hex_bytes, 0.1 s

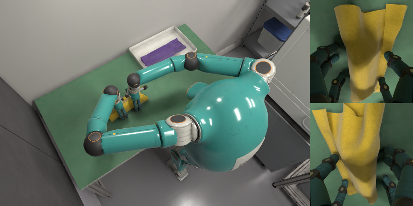R -101 1181 597, -10 100 -1, 52 5 -85, 91, tips 0 -55 145, 12 53 147, -12 54 147. L -170 1182 548, 6 100 8, -53 -4 85, 92, tips 0 55 145, 12 -54 146, -12 -54 146. Base. Camera 1201, 2 89 45, 100 -2 0

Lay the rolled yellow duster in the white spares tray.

8007FE807800800800626800897801800794801800798801800800800800800800641800757801800877801800878800800800800
